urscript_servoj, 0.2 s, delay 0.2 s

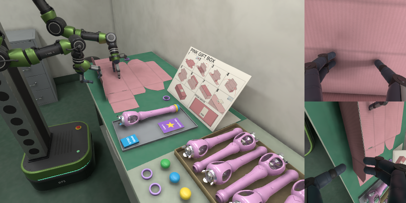R joints -15 -19 115 3 -104 16, 387 -153 98, 53 0 -85, 85 -2 53, 36, tips 0 -28 129, 12 25 130, -12 25 130. L joints -11 14 66 40 -73 95, 535 64 18, 1 1 -100, 7 -100 -1, 92, tips 0 55 146, 12 -54 146, -12 -54 146. Torso joints 689. Base. Camera 414 -1163 628, 25 77 -58, 95 -30 0
servoj([-0.2582, -0.3311, 2.0131, 0.0531, -1.8127, 0.2829]) # right
rq_move(183) # right
set_thumb([0.000, -0.028, 0.129]) # right
set_index([0.012, 0.025, 0.130]) # right
set_middle([-0.012, 0.025, 0.130]) # right
servoj([-0.1923, 0.2447, 1.1545, 0.7010, -1.2683, 1.6563]) # left
rq_move(68) # left
set_thumb([0.000, 0.055, 0.146]) # left
set_index([0.012, -0.054, 0.146]) # left
set_middle([-0.012, -0.054, 0.146]) # left
set_torso([0.689])
set_base([0.000, 0.000, 0.0000])

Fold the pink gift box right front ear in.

servoj([-0.0025, -0.3232, 1.8529, 0.0883, -1.7603, 0.2415]) # right
rq_move(217) # right
set_thumb([0.000, -0.020, 0.127]) # right
set_index([0.012, 0.019, 0.129]) # right
set_middle([-0.012, 0.019, 0.129]) # right
servoj([-0.1889, 0.2442, 1.1234, 0.7119, -1.2493, 1.6331]) # left
rq_move(98) # left
set_thumb([0.000, 0.051, 0.146]) # left
set_index([0.012, -0.054, 0.147]) # left
set_middle([-0.012, -0.046, 0.148]) # left
set_torso([0.688])
set_base([0.000, 0.000, 0.0002])
